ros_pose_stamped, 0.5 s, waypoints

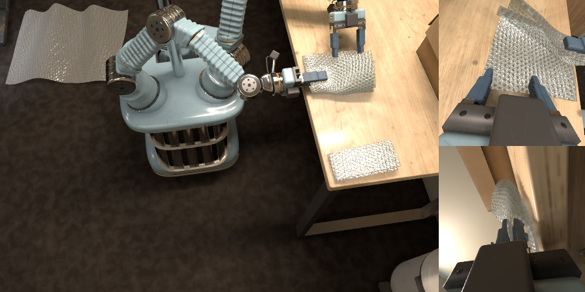R 319 446 896, 0 100 0, -12 0 -99, 8. L 232 551 883, 75 -1 -67, -1 -100 0, 70. Camera 950 89 1930, -40 2 -91, 14 99 -4
right_pose: {position: {x: 0.3187, y: 0.4462, z: 0.8963}, orientation: {x: -0.706, y: 0.043, z: 0.044, w: 0.705}}
right_gripper: {position: 0.0082}
left_pose: {position: {x: 0.2315, y: 0.5513, z: 0.8831}, orientation: {x: 0.912, y: -0.002, z: 0.409, w: 0.003}}
left_gripper: {position: 0.0696}

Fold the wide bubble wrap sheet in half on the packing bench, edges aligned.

right_pose: {position: {x: 0.2864, y: 0.4457, z: 0.9272}, orientation: {x: -0.687, y: 0.174, z: 0.175, w: 0.683}}
right_gripper: {position: 0.0000}
left_pose: {position: {x: 0.2313, y: 0.5516, z: 0.8814}, orientation: {x: 0.914, y: -0.002, z: 0.406, w: 0.003}}
left_gripper: {position: 0.0691}
